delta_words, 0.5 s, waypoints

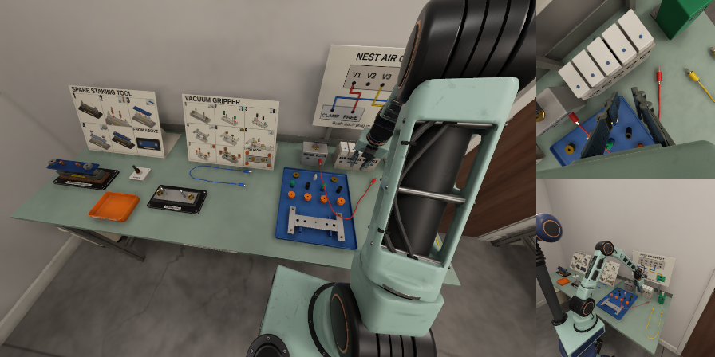R 377 554 503, 13 96 25, 86 1 -51, 29. Base. Camera 650, 0 79 61, 100 0 0

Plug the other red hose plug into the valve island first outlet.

R right 82 down 20 near 26 tipnear 1 cw 13 B500500500
